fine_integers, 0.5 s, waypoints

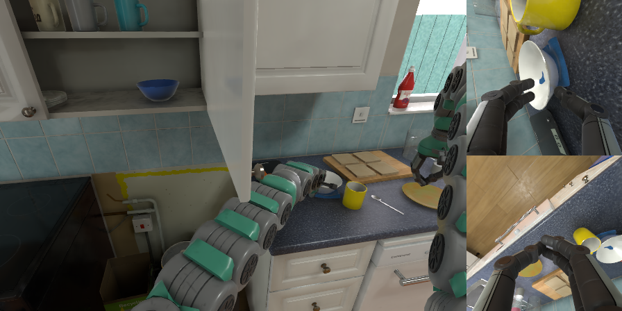R 620 -620 1122, 11 -8 -99, 50 87 -1, 0, tips 0 -6 144, 12 3 146, -12 3 146. L 838 -401 972, 64 -50 -58, -44 38 -82, 30, tips 0 24 146, 12 -23 147, -12 -22 146. Camera 41 -6 1521, 89 -6 -46, -7 -100 0
61985,-61958,112200,7773,29104,-749,0,0,-573,14427,1152,299,14575,-1151,287,14601,83772,-40122,97181,-10497,22372,-11368,2988,0,2431,14560,1151,-2286,14655,-1152,-2250,14615

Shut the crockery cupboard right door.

61983,-61882,112193,7772,29104,-748,0,0,-463,14375,1152,198,14547,-1152,240,14539,87831,-36252,103480,-10565,22481,-11236,3002,0,2443,14556,1151,-2339,14649,-1151,-2267,14610
